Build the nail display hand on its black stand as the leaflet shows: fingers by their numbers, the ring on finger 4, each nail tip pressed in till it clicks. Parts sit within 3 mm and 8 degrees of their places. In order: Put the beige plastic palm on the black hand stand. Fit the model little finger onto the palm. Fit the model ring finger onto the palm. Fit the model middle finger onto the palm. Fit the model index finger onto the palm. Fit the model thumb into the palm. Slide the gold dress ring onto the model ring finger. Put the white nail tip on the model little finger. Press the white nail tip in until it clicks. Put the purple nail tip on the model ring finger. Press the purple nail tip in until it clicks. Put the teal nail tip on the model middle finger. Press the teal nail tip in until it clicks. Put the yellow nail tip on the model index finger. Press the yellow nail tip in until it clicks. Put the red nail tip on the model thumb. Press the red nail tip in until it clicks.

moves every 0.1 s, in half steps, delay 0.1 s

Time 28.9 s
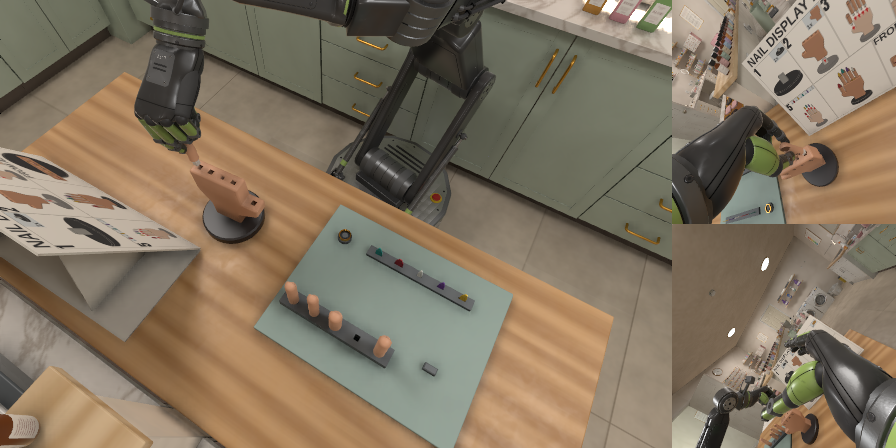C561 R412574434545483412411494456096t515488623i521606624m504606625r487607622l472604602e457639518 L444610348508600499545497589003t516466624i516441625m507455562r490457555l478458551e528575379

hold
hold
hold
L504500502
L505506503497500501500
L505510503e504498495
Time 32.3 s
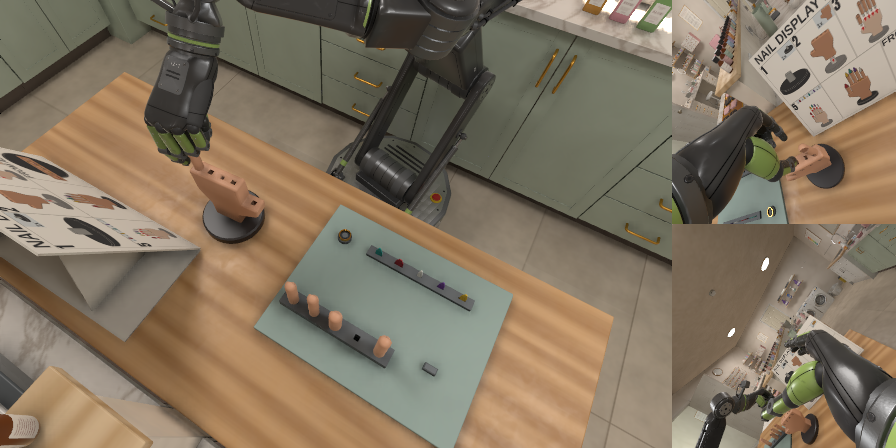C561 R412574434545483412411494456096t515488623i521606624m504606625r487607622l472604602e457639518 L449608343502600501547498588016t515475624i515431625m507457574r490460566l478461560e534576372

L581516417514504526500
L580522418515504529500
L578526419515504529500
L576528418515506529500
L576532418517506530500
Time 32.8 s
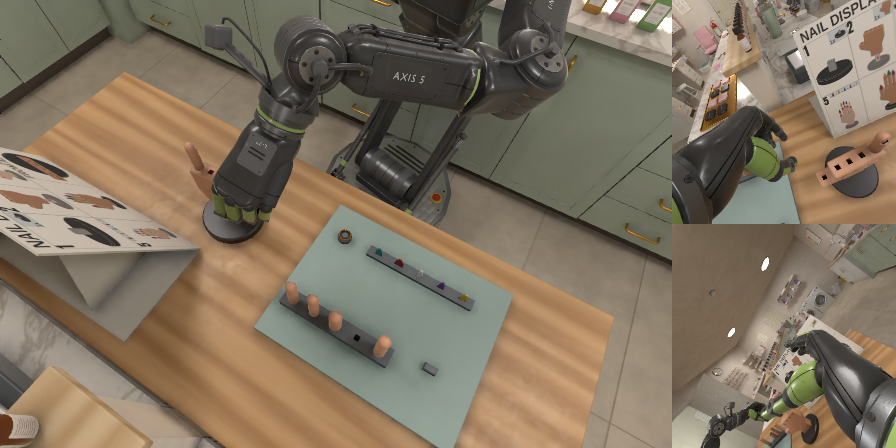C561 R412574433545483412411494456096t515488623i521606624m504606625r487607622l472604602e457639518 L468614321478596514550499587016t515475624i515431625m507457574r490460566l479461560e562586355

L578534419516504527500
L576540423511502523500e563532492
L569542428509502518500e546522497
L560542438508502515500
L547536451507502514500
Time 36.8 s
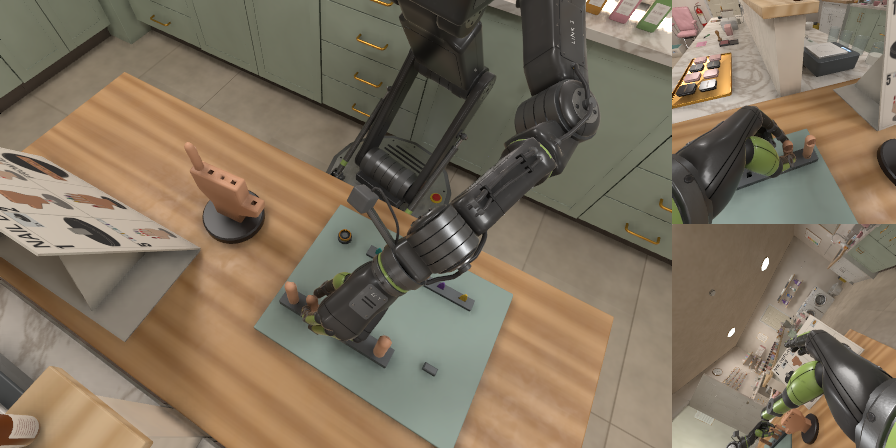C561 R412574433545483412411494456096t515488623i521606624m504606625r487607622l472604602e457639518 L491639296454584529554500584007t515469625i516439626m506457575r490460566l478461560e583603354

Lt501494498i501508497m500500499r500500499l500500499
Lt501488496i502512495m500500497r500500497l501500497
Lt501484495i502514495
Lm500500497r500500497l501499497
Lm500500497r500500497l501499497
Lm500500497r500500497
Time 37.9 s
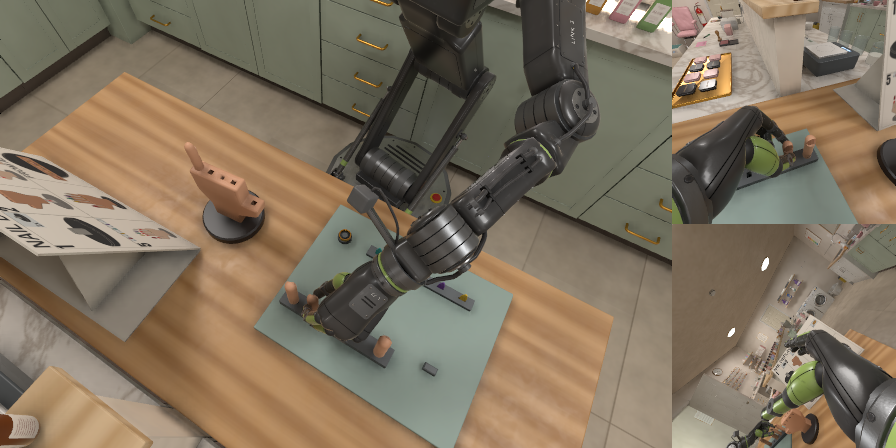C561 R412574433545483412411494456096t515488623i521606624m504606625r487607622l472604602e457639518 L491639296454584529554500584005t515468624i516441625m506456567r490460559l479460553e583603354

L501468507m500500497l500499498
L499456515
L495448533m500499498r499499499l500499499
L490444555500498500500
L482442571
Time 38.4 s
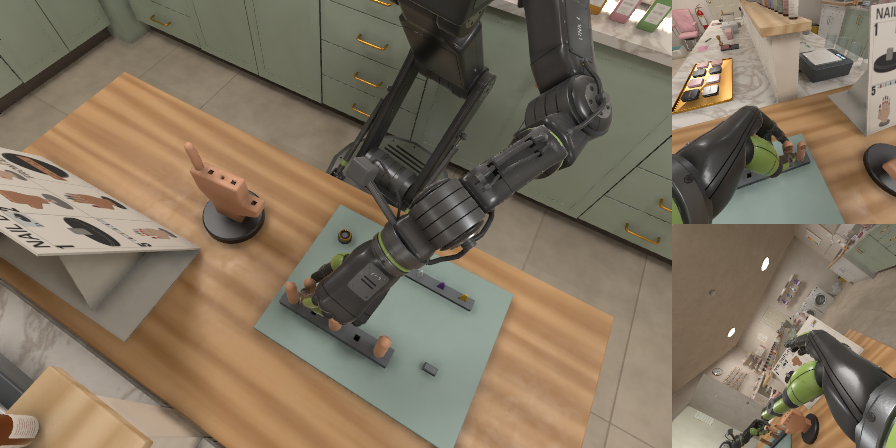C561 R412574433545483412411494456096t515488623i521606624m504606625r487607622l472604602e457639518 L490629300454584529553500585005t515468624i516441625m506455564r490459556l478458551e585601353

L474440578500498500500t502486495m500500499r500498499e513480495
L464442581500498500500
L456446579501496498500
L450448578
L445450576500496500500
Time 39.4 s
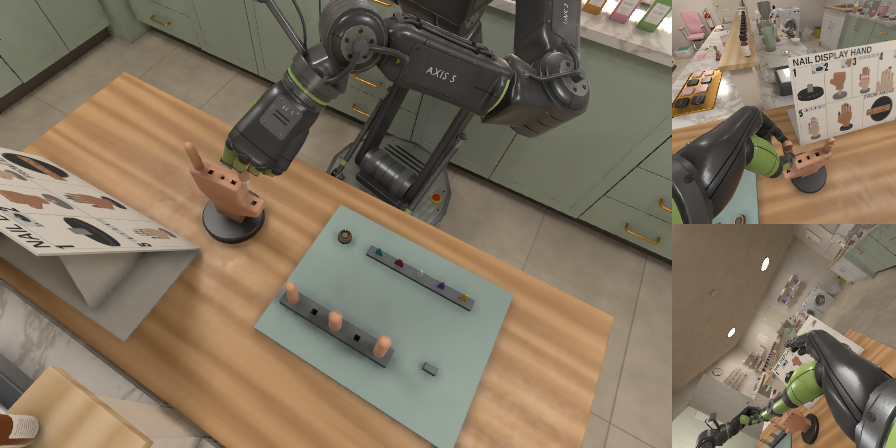C561 R412574433545483412411494456096t515488623i521606624m504606625r487607622l472604602e457639518 L463604339453584526548499588005t515468624i516441625m506455563r490457555l478458551e572592353

L430500536500498500500
L452508522
L480516510
L497514501
hold
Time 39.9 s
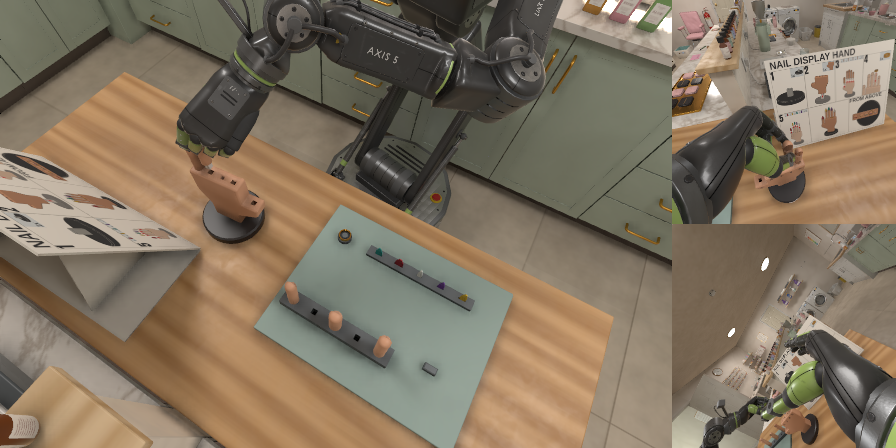C561 R412574434545483412411494456096t515488623i521606624m504606625r487607622l472604602e457639518 L449606346453584526547499588005t515468624i516441625m506455563r490457555l478458551e558590357

hold
L504498502
hold
L504498502500498500500
hold
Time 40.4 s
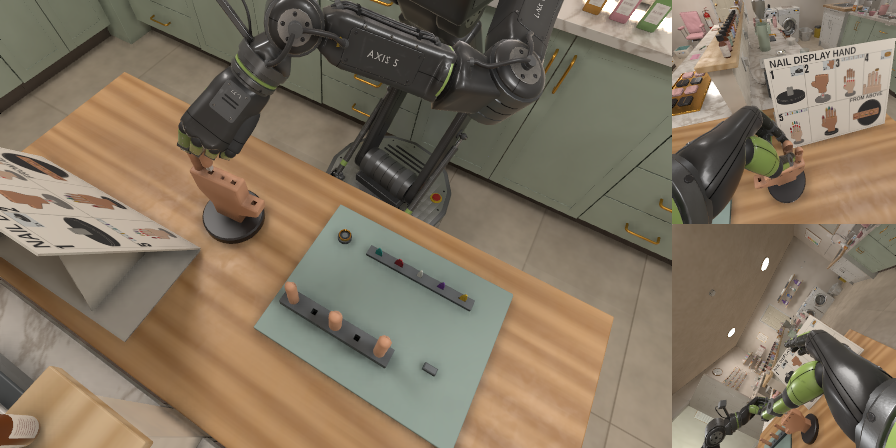C561 R412574434545483412411494456096t515488623i521606624m504606625r487607622l472604602e457639518 L449606346453584526547499588005t515468624i516441625m506455563r490457555l478458551e558591357

hold
hold
hold
L503498499
L504498497
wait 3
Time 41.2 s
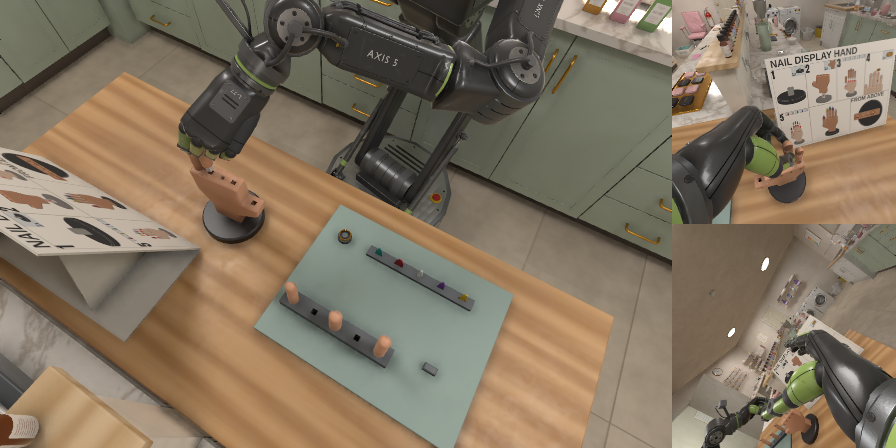C561 R412574434545483412411494456096t515488623i521606624m504606625r487607622l472604602e457639518 L449606345453584526546499589005t515468624i516441625m506455563r490457555l478458551e558591357

L504498500497504501500
L506498501494510504500
L504498500496510505500
L504500500
L504504500
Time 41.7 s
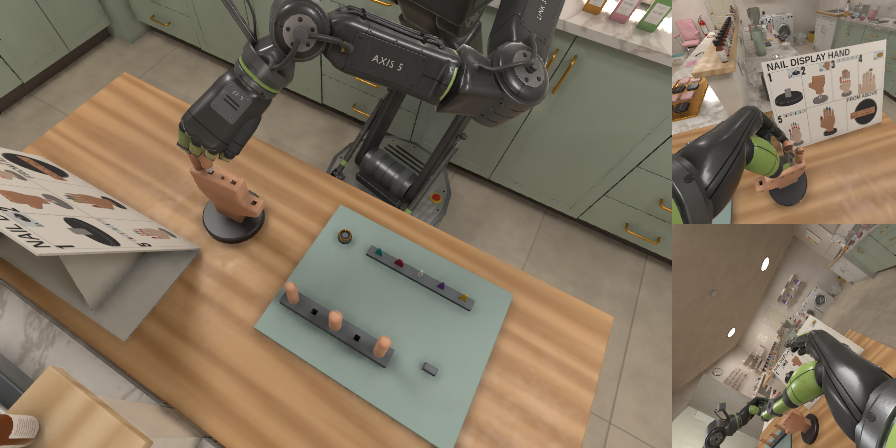C561 R412574433545483412411494456096t515488623i521606624m504606625r487607622l472604602e457639518 L450606345453584526551502586005t515468624i516441625m506455563r490457555l478458551e559592357

L502506501
L502508501
L504510502
L504510500
L503510499
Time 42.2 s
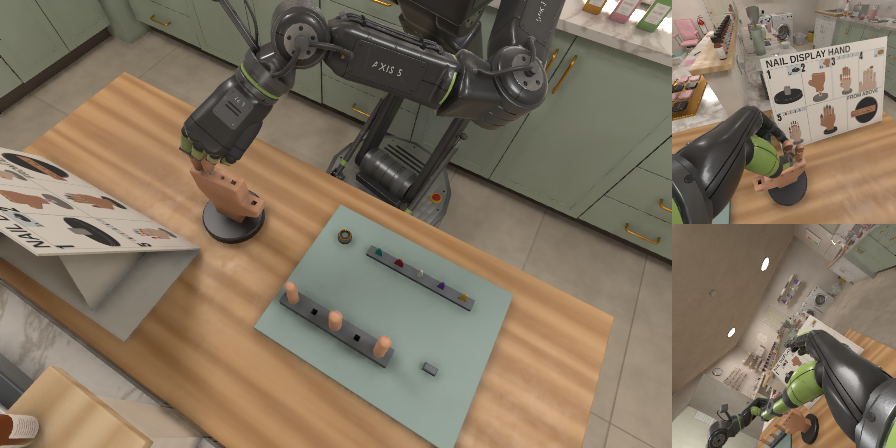C561 R412574434545483412411494456096t515488623i521606624m504606625r487607622l472604602e457639518 L450609346453584526551502586005t515468624i516441625m506455563r490457555l478458551e559593357

L503510499
L504510502
L504508502
hold
Lt500486496
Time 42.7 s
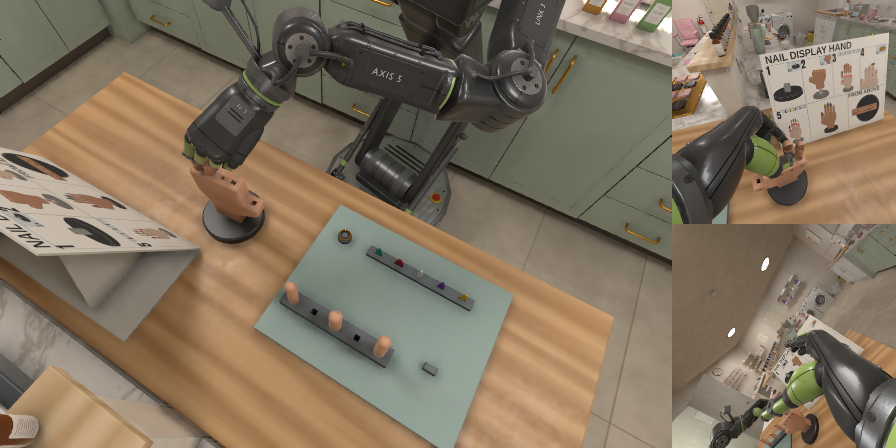C561 R412574434545483412411494456096t515488623i521606624m504606625r487607622l472604602e457639518 L450611346452584526551503586005t516468624i516441625m506455563r490457555l478458551e560595357

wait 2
Lt500490497i502510497
Lt500497499i500503499
Lt500501500i500499500
Lt500503500i499497500
Lt500505500i500494500m500500501
Lt500509500i500490500m500500502r500501502l500501501
Lt500505500i500492500m500501507r500502506l501502505
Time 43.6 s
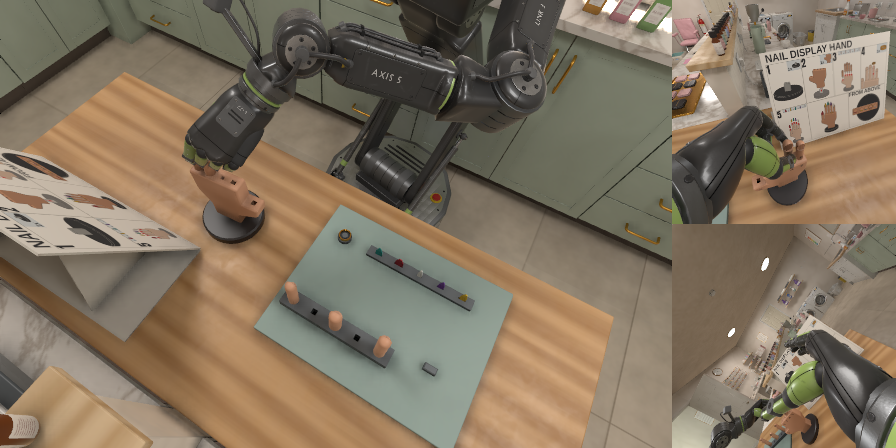C561 R412574433545483412411494456096t515488623i521606624m504606625r487607622l472604602e457639518 L450612346453584526551502586010t516471624i515438625m506455563r490457555l478458551e560595357

Lm500501504r500503506l500502504
Lm500500506r500501506l501502506
Lm500500506r500501505
L503496499m500500502r500499503l501500504
L503486499m500500502r500500502l500500502
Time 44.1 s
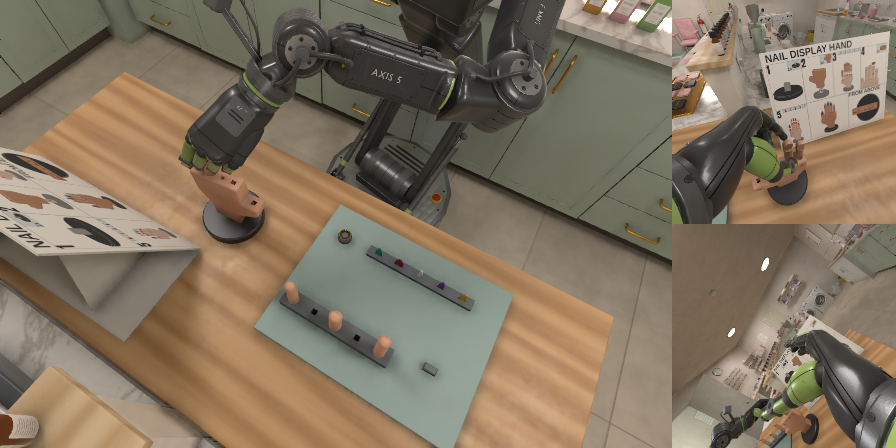C561 R412574434545483412411494456096t515488623i521606624m504606625r487607622l472604602e457639518 L450612346453584526551502586019t515476624i515430625m506456571r490460564l479461558e560595357

L505472498m500500502r500500501
L519460487m500500502
L536458470m500500502
L557472449501502498500
L573492433e558492481
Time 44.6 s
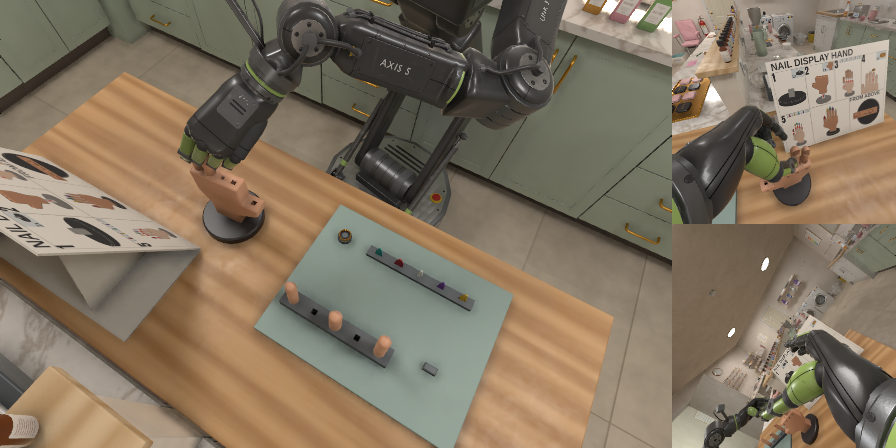C561 R412574434545483412411494456096t515488623i521606624m504606625r487607622l472604602e457639518 L453605342452584526551503586019t515476624i515430625m507456574r490460566l478461559e562592356

L582508424
L582512424
L581516425499502497500
L579518426
L578522428499502497500
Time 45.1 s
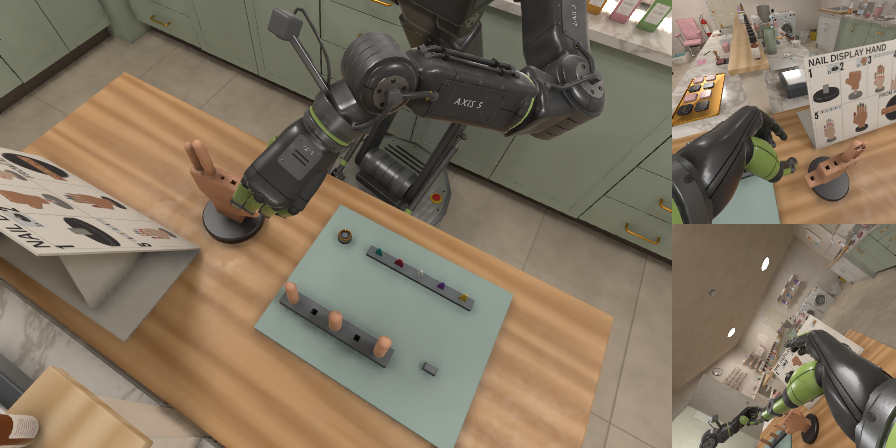C561 R412574433545483412411494456096t515488623i521606624m504606625r487607622l472604602e457639518 L473607323454585526552502585018t515476624i515430625m507456574r490460566l478461559e578592352

L579524426
L579524426501500498500
L576526427499500497500e529496498
L575530429499502497500
L577532430
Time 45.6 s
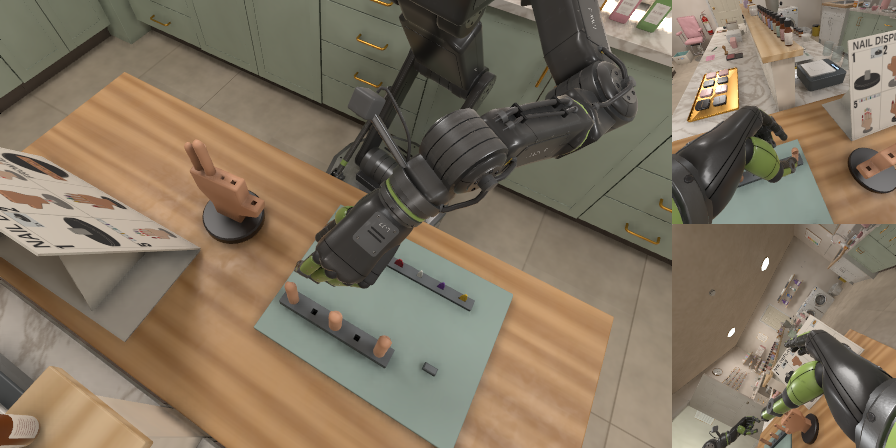C561 R412574433545483412411494456096t515488623i521606624m504606625r487607622l472604602e457639518 L493614303456586526553501585018t515476624i515430625m507456574r490460566l478461559e590594351

L576536432501500498500
L573536435
L564536444
L552534456498502499500
L530528474
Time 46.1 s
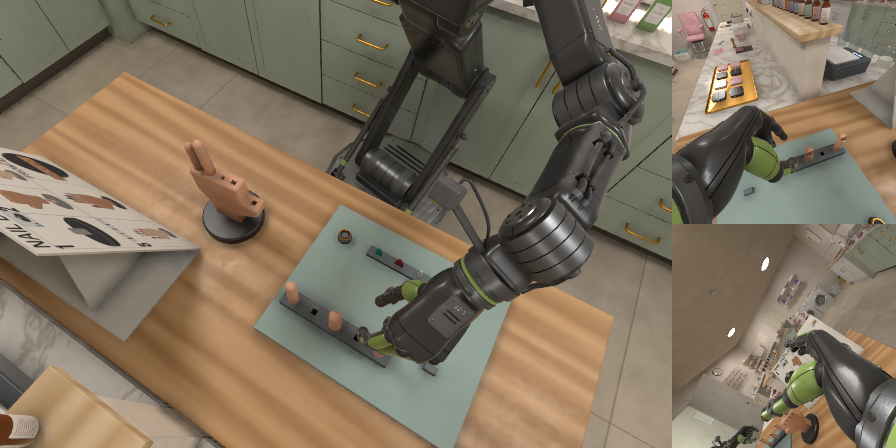C561 R412574433545483412411494456096t515488623i521606624m504606625r487607622l472604602e457639518 L513624284458586527553500585018t515476624i515430625m507456574r490460566l478461559e592595351

L513520491
L503510499
hold
hold
hold
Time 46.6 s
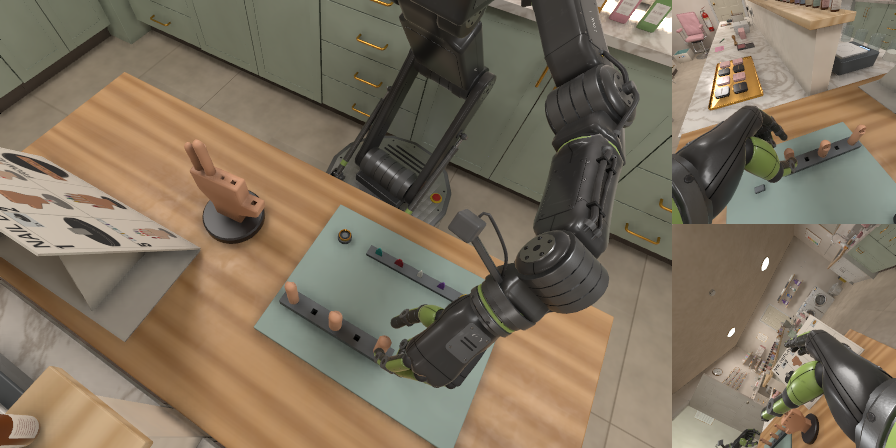C561 R412574433545483412411494456096t515488623i521606624m504606625r487607622l472604602e457639518 L517629280458587527554500584018t515476624i515430625m507456574r490460566l478461559e590596351

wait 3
L500496504
hold
L500498504
hold
hold
L502506501501498498500i500501500
L500516500t500496500i500505499m500500499
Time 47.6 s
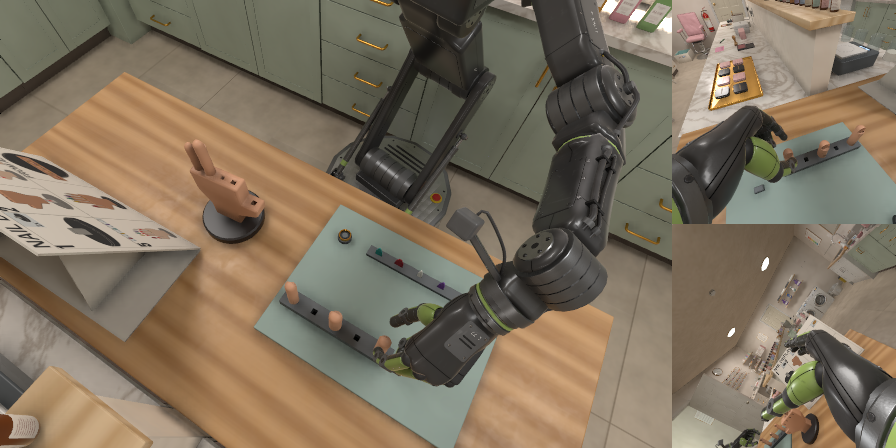C561 R412574433545483412411494456096t515488623i521606624m504606625r487607622l472604602e457639518 L516629280458587527554500584018t515476624i515430625m507456574r490460566l478461559e590596351

L500526500t500497500i500503500m499500500
L501532503t500497499i500504499
L501530503t500502500i500499500m500500501
L501520503t500496499i500504499m500500499
L501508503t500491498i501509498m500500497r500500497l501499498
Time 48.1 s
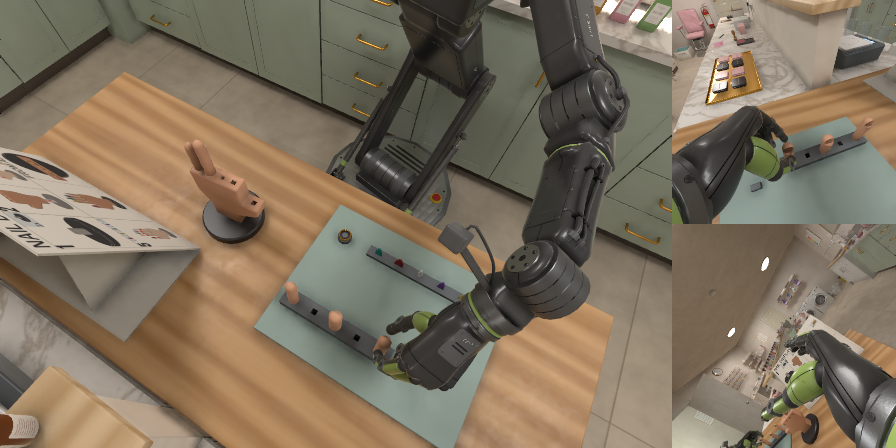C561 R412574433545483412411494456096t515488623i521606624m504606625r487607622l472604602e457639518 L516636280459587527553499585013t516473623i516433625m506456574r490460566l478461559e589598352

Lt501487497i502513497
Lt499504501i499496501m500500501r500500501l500500501
Lt499506502i498493502r500500502l500500502
L501498503t500504501i499496501
Lt501495499i501506499m500500499r500500499l500500499
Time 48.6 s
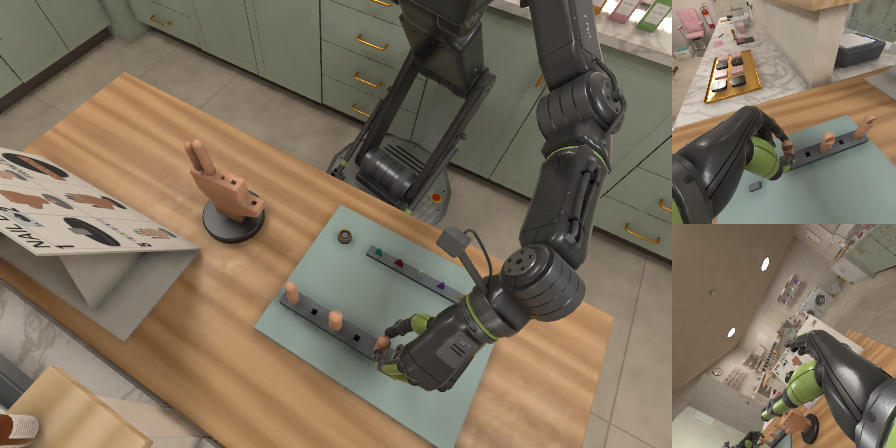C561 R412574433545483412411494456096t515488623i521606624m504606625r487607622l472604602e457639518 L516637280459587527553499585011t515472624i515434625m506457573r490460565l479461559e588599352

Lt501487497i502514496m500500497r500500497l500500497
Lt500496500i500504500m500500501r500500501l500501500
Lt499502501i499498501
Lt500497499i500503499m500500501r500500501l501500501
Lt501491498i502510497m500500497r500500497l501499498
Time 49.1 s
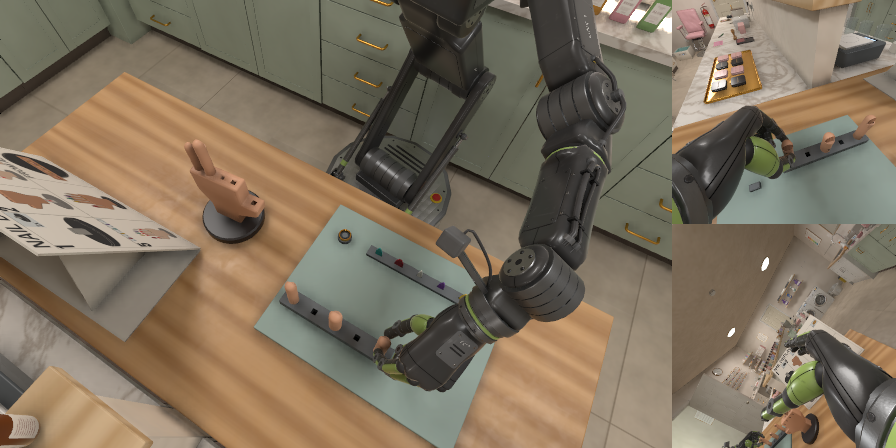C561 R412574433545483412411494456096t515488623i521606624m504606625r487607622l472604602e457639518 L516638280459587527553499585008t515469624i516437625m506457573r490460565l478461559e588599352

Lt501488496i502511496
Lt501488497i502511497m500500497r500500497l501500497
Li501511497m500500497r500500497l500500498
Lm500500497l500500498
Lm500500497r500500497l500500498
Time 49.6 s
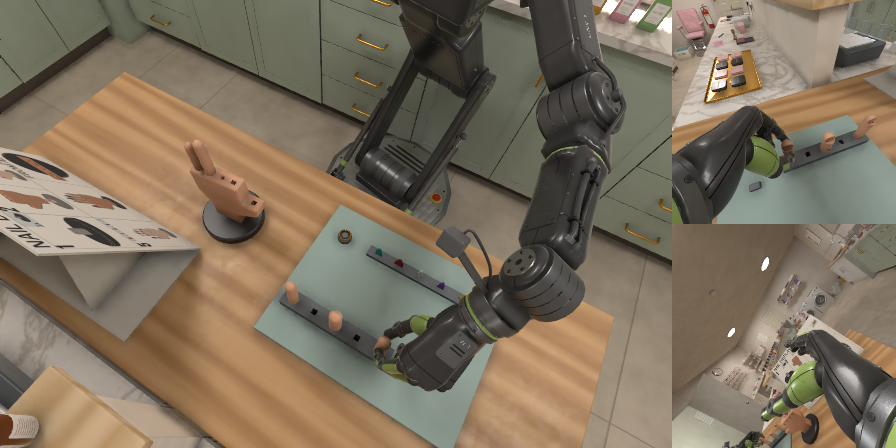C561 R412574433545483412411494456096t515488623i521606624m504606625r487607622l472604602e457639518 L516638280459587527553499585005t516468624i516439625m506456569r490460561l479461556e588599352

Lm500500497l500499498
L501496503m500500497r500499497l500499498
L501486503
L500474504m500499497l500499498
L492460512r499499498
L484450521
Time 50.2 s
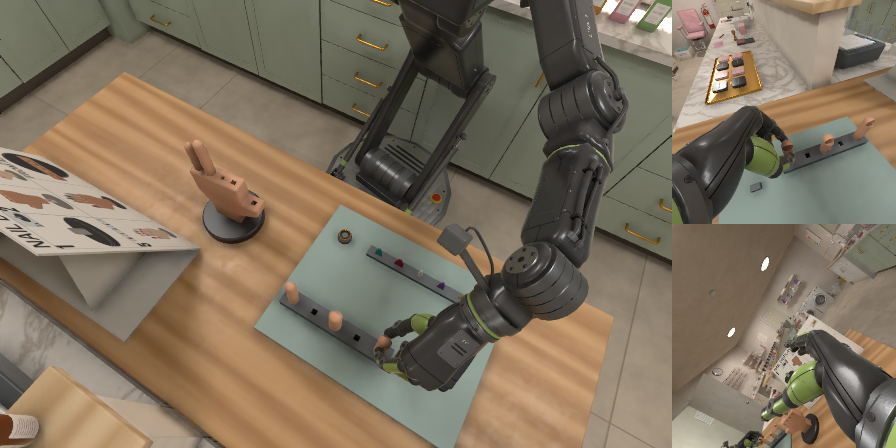C561 R412574433545483412411494456096t515488623i521606624m504606625r487607622l472604602e457639518 L516635280459587527553499585006t515468624i516439625m506456564r490459558l479459552e589598352

L464444538
L448444555500498500500r500498499l500499499e512486497
L436446567
L434446571500498500500
L433448572500496500500
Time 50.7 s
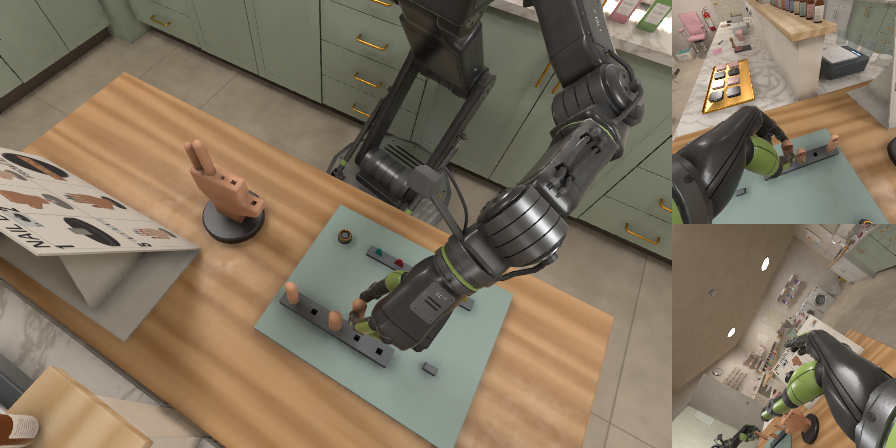C561 R413574433545483412411494456096t515488623i521606624m504606625r487607622l472604602e457639518 L505622291459587526553500585006t515468624i516439625m506455563r490457556l478458551e592595351

L432450574
L430452573500498500500
L429456575
L429458577502498501500e460482501
L430462578
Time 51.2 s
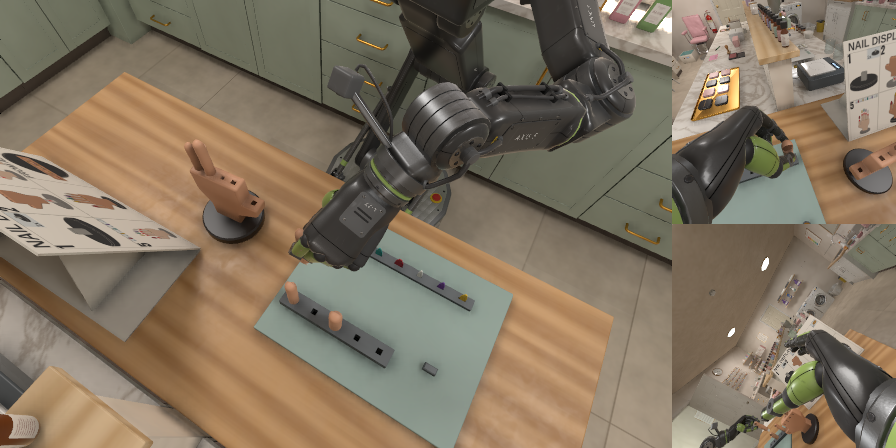C561 R412574433545483412411494456096t515488623i521606624m504606625r487607622l472604602e457639518 L487609310458587525551500586006t515468624i516439625m506455563r490457556l478458551e586592351

L429464577499498502500
L428468579499496502500
L427478581
L426486578500498500500
L432496570e437488517
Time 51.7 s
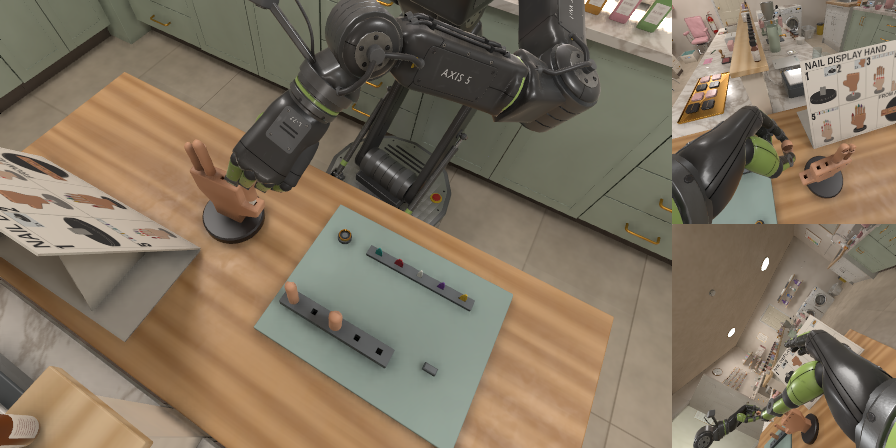C561 R412574433545483412411494456096t515488623i521606624m504606625r487607622l472604602e457639518 L467601331457587524548500588006t515468624i516439625m506455563r490457556l478458551e571588352

L444502558500498500500
L468510536
L491518515
L504514502
L505504498
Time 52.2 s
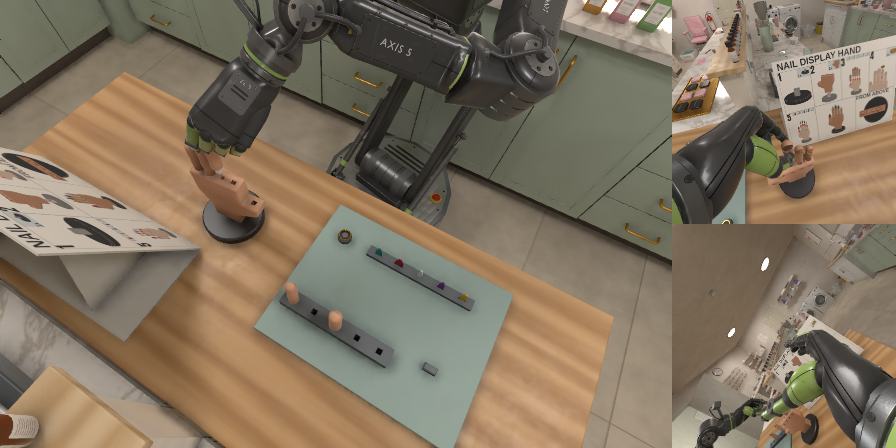C561 R412574434545483412411494456096t515488623i521606624m504606625r487607622l472604602e457639518 L454603344457587524547499588006t515468624i516439625m506455563r490457556l478458551e561588356

hold
hold
hold
hold
hold
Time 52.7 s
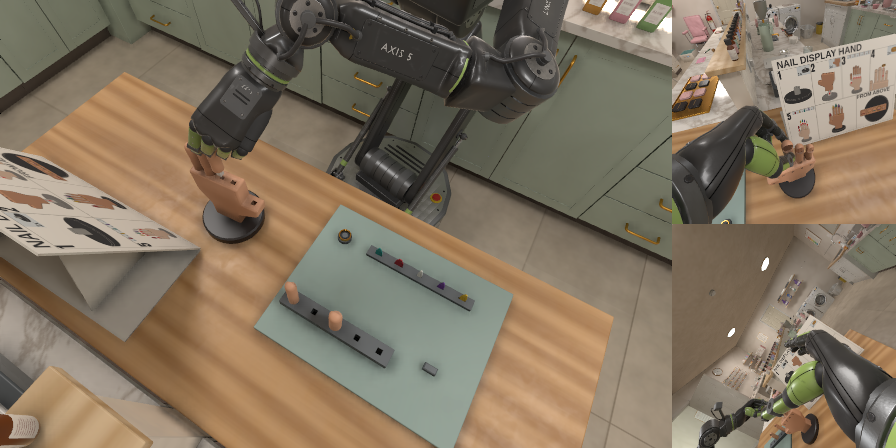C561 R412574434545483412411494456096t515488623i521606624m504606625r487607622l472604602e457639518 L454604344457587524547499588006t515468624i516439625m506455563r490457556l478458551e561588356

L505498498
hold
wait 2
L502500501
L503504499500498500500
L503506499
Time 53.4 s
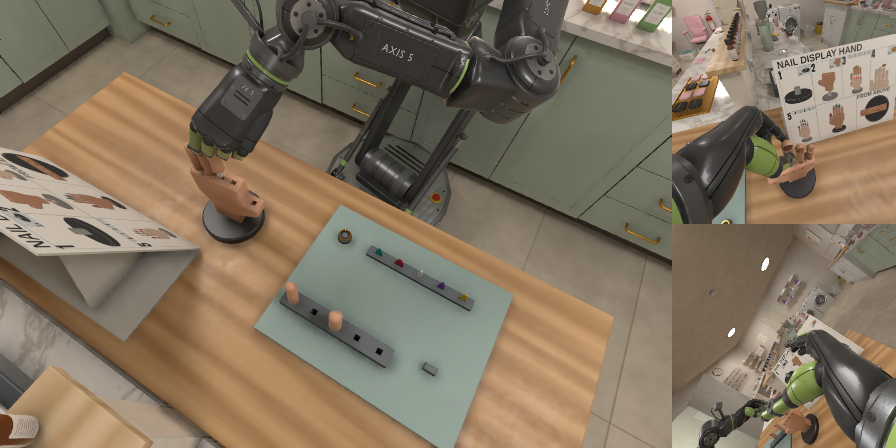C561 R412574434545483412411494456096t515488623i521606624m504606625r487607622l472604602e457639518 L455604343456587524547500588006t515468624i516439625m506455563r490457556l478458551e561589355

L504508502
L504510502
L504510500
L503510499
L502510501
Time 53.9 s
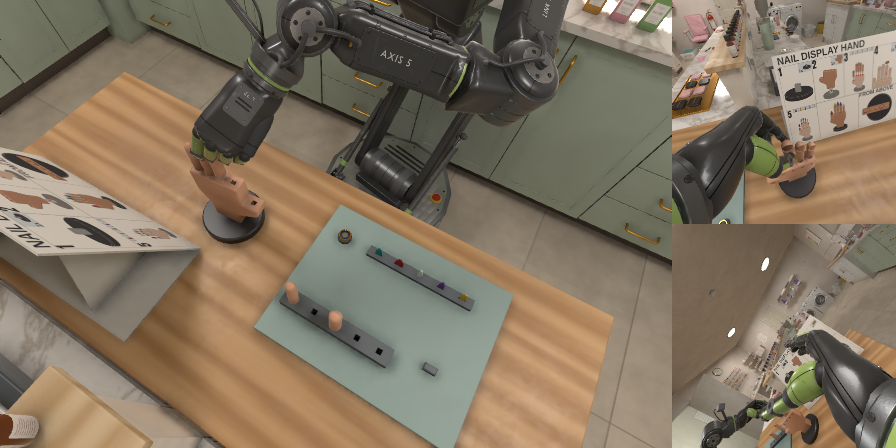C561 R412574434545483412411494456096t515488623i521606624m504606625r487607622l472604602e457639518 L455607343456587524546499589006t515468624i516439625m506455563r490457556l478458551e561590356

L502510501
L504508502
L504508500
hold
hold
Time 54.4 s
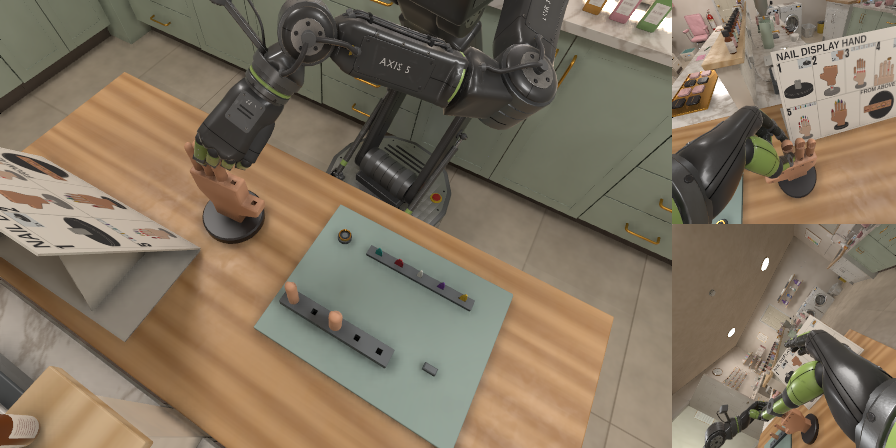C561 R412574434545483412411494456096t515488623i521606624m504606625r487607622l472604602e457639518 L455610343456587523547500589006t516468624i516439625m506455563r490457556l478458551e562592356

hold
Lt501491497i501508497
Lt500497499i500503499
Lt500501500i500499500
Lt500503500i500497500
Lt500505500i500495500
L502500501
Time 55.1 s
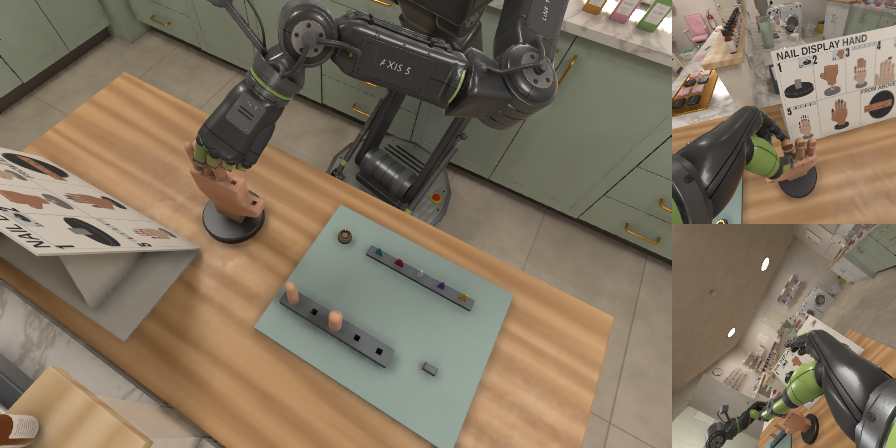C561 R412574433545483412411494456096t515488623i521606624m504606625r487607622l472604602e457639518 L455610343456587523546499589009t516470624i516437625m506455563r490457556l478458551e562592356

Li500496500m500501503r500501502l500501501
Lt500502500m500500506r500504504l501503503
Li500498501m500500506r500501505l501502506
Lt499502501m500500506r500501503l501501504
L504496500m500500502r500500506l500500502
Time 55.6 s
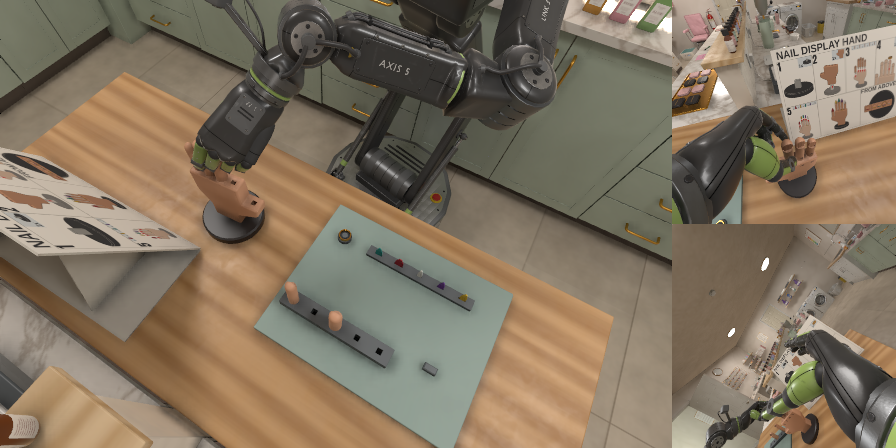C561 R412574434545483412411494456096t515488623i521606624m504606625r487607622l472604602e457639518 L454610343456587523546499589016t515474624i516431625m506456569r490459560l478460555e562592356

L504486500m500500502l500500502
L505474498i499500500m500500502r500500504
L510462487r500500502
L523458471502502501500m500500502l500500502
L541478446m500500502
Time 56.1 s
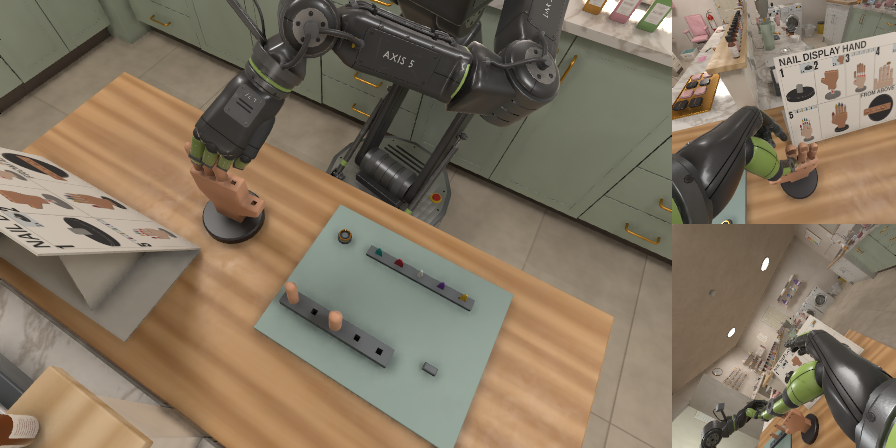C561 R412574434545483412411494456096t515488623i521606624m504606625r487607622l472604602e457639518 L456605341456587524547499588018t515476625i515431626m507456572r490460566l478460557e562590355

L555506424501504503500
L560528413502506505500l501500501e551514486
L558542414502506505500
L554548422503504504500
L553554425501504503500
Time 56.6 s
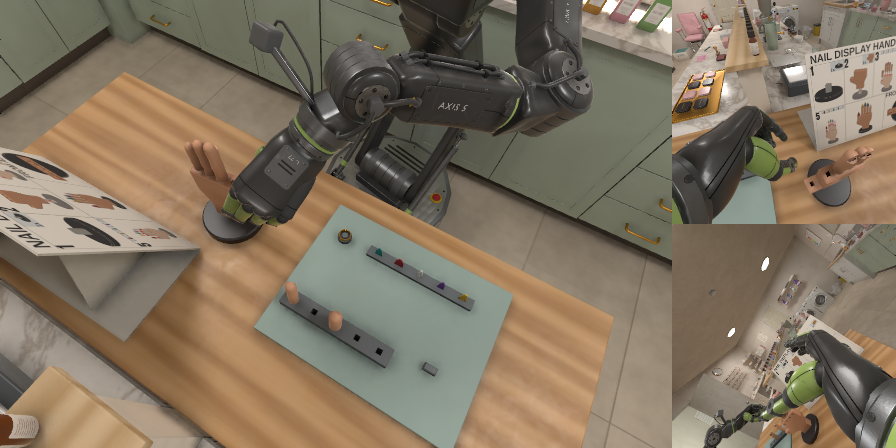C561 R412574433545483412411494456096t515488623i521606624m504606625r487607622l472604602e457639518 L469610321455585527550499586018t515476625i515431626m507456574r490460566l479460559e573591352

L550558426501504503500
L547562432501504503500l500501500
L542558443
L535552454499502502500
L521540474
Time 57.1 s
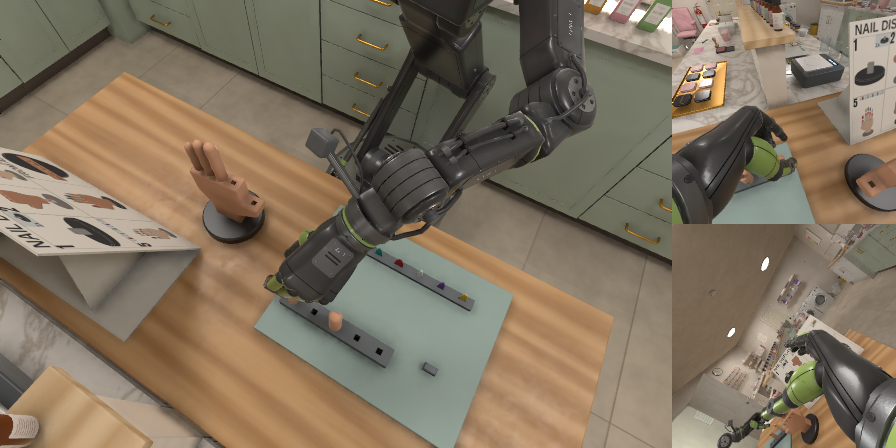C561 R412574433545483412411494456096t515488623i521606624m504606625r487607622l472604602e457639518 L481626303455584530553499585018t515476625i515431626m507456574r490460566l479461559e578598353

L509528491
L502512501
hold
hold
hold
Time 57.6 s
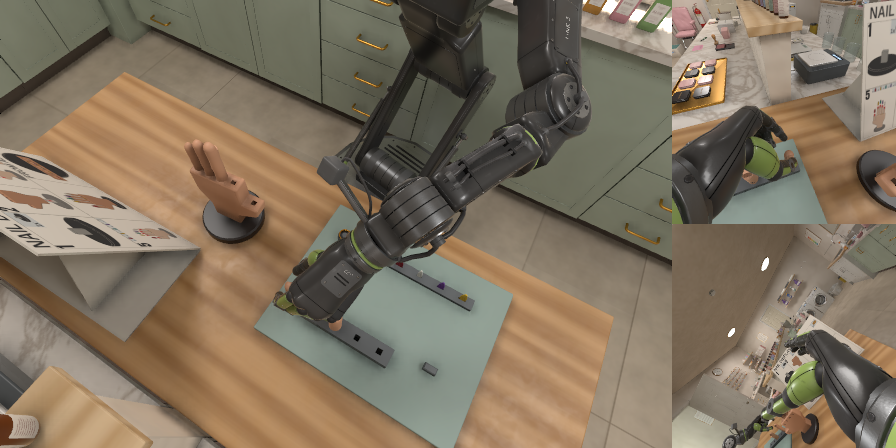C561 R412574433545483412411494456096t515488623i521606624m504606625r487607622l472604602e457639518 L482631300454584530554499584017t515476625i515431626m507456574r490460566l479461559e578601353

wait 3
L501498503
hold
hold
L502504505t501496499i501505499
L502514505501500503500t501491498i501509498m500500498r500500498l500499498
L503526504t500497499i500503499m499500500r499500500l500499500
L503532504t500495499i500504499m500500499r500500499l500500499
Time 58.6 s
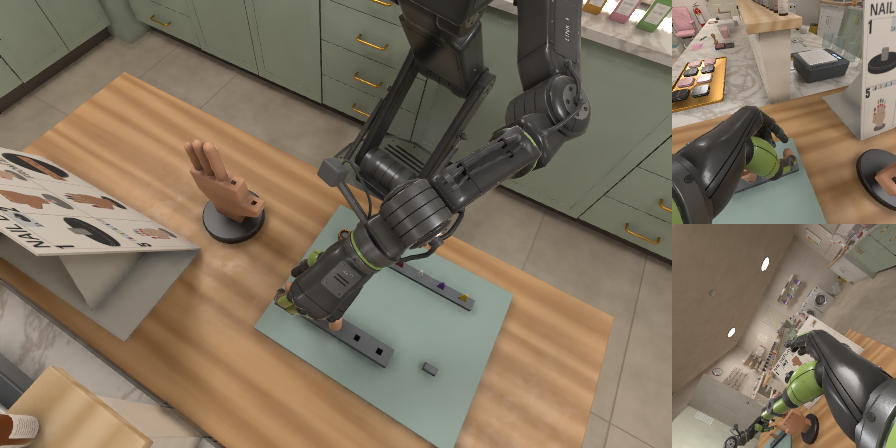C561 R412574433545483412411494456096t515488623i521606624m504606625r487607622l472604602e457639518 L482634301454583530553500585009t516471623i516437624m507456573r490460565l479461558e578602354

L501526503t499503501i499496501m500500502r500500501l500500501
L502518501t500503501m500500501
L502510501
hold
hold
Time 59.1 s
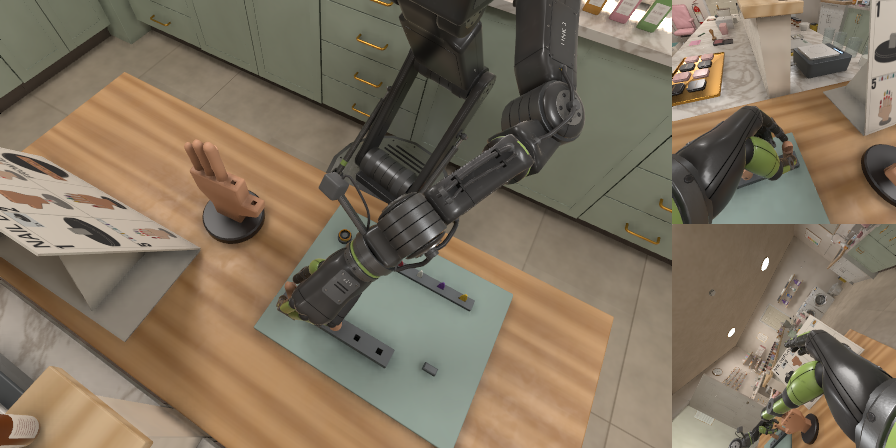C561 R412574433545483412411494456096t515488623i521606624m504606625r487607622l472604602e457639518 L482640301453583530553499584013t515473624i515434625m506456574r490460566l478461559e578605354

L503496504
hold
hold
L502498501t500495500i501505500
hold
Lt500495500i500505500
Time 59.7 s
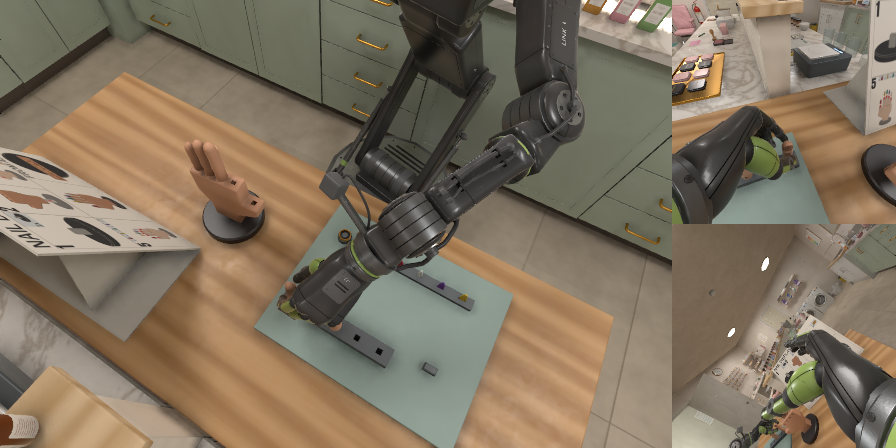C561 R412574433545483412411494456096t515488623i521606624m504606625r487607622l472604602e457639518 L482640301453583530553499585010t515471624i515436625m506456574r490460566l478461559e579605354

Lt500496500i500505500
Lt499500500i500501500
Lt500495498i501505498m500500499r500500499
Lt501490497i502509497m500500497r500500497l501500498
Lt502487496i502511496
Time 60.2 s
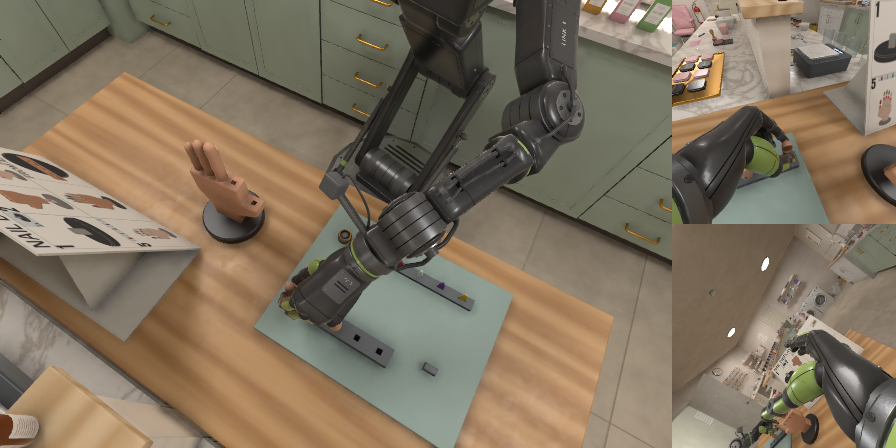C561 R412574433545483412411494456096t515488623i521606624m504606625r487607622l472604602e457639518 L482639301453583530553499585006t515468624i516439625m506456574r490460565l478461559e578605354

Li501511496m500500497r500500497l501499497
Li501512496m500500497r500500497
Lm500500497l501500498
Lm500500497r500500497l500500498
Lm500500497l500500498
L502496501
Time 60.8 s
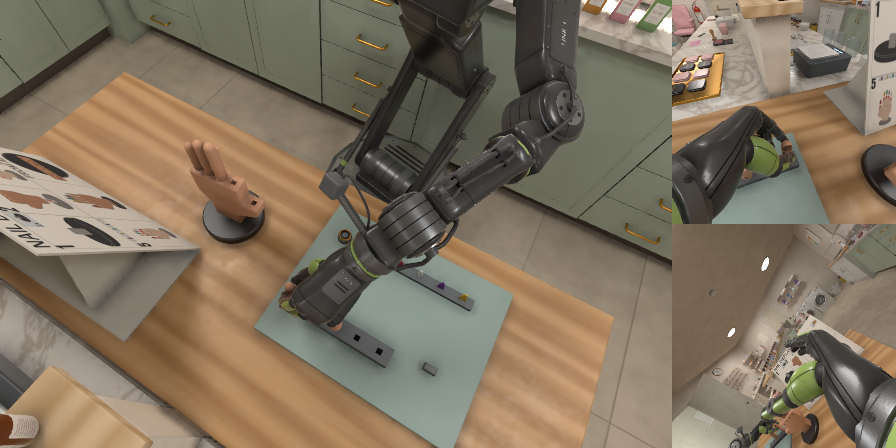C561 R412574433545483412411494456096t515488623i521606624m504606625r487607622l472604602e457639518 L482639301453583530553499585005t515467624i516440625m506456568r490460560l479460555e578605354

L502486501t501488496m500500497r500499497l500499498
L501474503e501482494
L498458508m500500497l500499498e503478493
L495448515
L482436534m500499498r500499499l500499499
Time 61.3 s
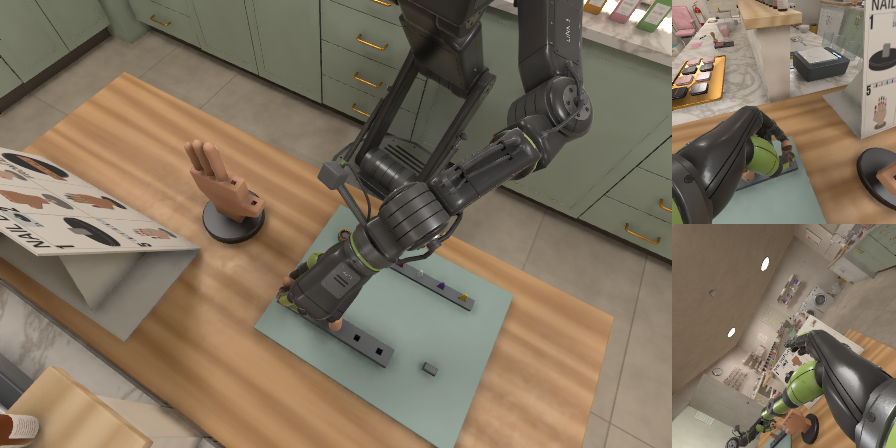C561 R412574433545483412411494456096t515488623i521606624m504606625r487607622l472604602e457639518 L482633302453583530553500584004t515467624i516440625m507456564r490459557l478459552e579602353

L474430550500498500500
L467424562500496500500
L464424567500496500500t501487496i502513496r499498499
L459428574500496500500
L457434577500494500500t502487496
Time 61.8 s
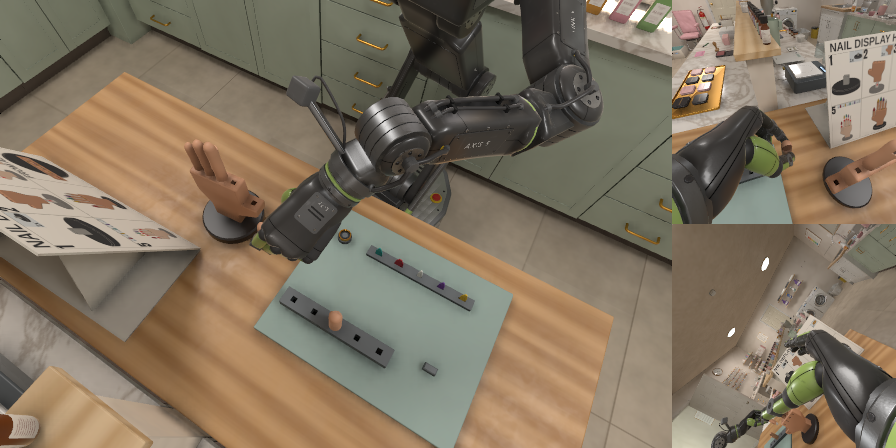C561 R412574433545483412411494456096t515488623i521606624m504606625r487607622l472604602e457639518 L474615316452583528551500586005t515467624i516440625m507455563r490457556l478458551e579596352

L457442582
L457450583500496500500e463478505
L458472575500496500500e462484506
L463494564500496500500e465496508
L479512541e480504506
